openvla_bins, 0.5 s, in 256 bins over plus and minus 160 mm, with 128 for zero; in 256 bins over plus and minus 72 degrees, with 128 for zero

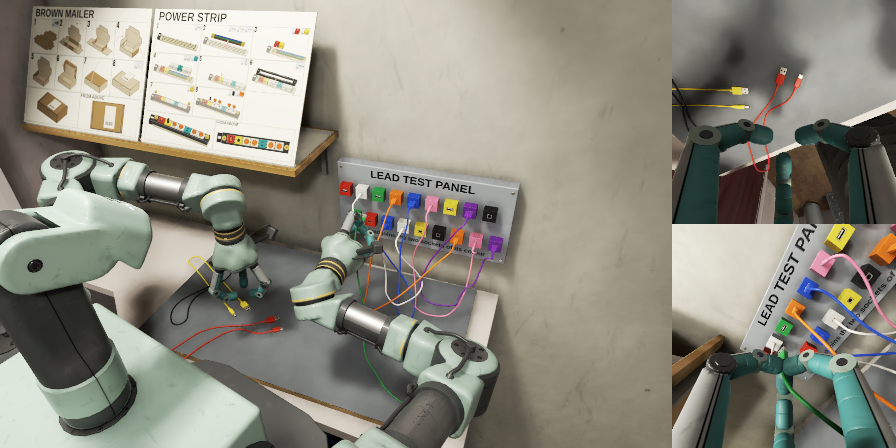R 52 0 987, 38 -57 73, 7 80 59, 0, tips 0 -9 132, 6 3 131, -8 5 133. L -196 149 977, 6 83 56, 93 15 -32, 28, tips 0 22 132, 19 -11 132, -19 -11 133. Base. Camera 799, -6 -83 -56

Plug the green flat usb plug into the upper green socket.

139 112 147 128 128 128 1 128 129 128 128 128 128 128 128 128 128 128 128 128 128 128 50 128 128 128 128 128 128 128 128 128 128 128 128
